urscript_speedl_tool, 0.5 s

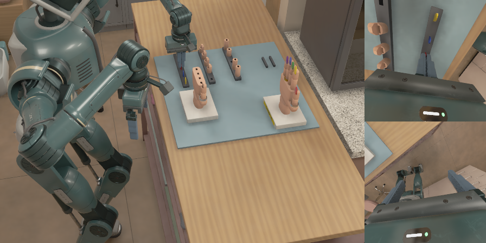R -117 996 1013, 0 100 0, -15 0 -99, 110. L -8 1289 1610, 0 100 1, -98 0 -21, 2. Base. Camera 2215, 0 70 71, 100 0 0

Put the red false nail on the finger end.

speedl(in_tool([0.000, 0.000, 0.000, 0.00, 0.00, 0.00]), a=5) # right
rq_move(0) # right
speedl(in_tool([0.026, -0.002, -0.113, 0.00, 0.00, 0.00]), a=5) # left
rq_move(254) # left
set_base([0.000, 0.000, 0.000])
